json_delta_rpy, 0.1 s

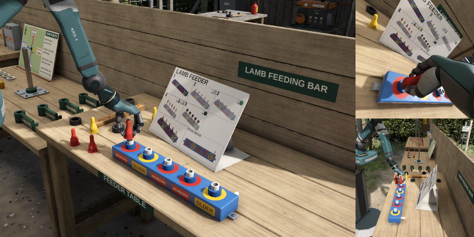R 546 -46 115, 0 0 -100, 99 -13 0, 24, tips 15 24 125, 24 62 126, 6 63 125. Base. Camera 168 -1169 698, 42 81 -41, 89 -45 1

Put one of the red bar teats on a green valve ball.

{"arm": {"position": {"x": -0.6, "y": -0.4, "z": -1.2}, "grip": 0.09}}
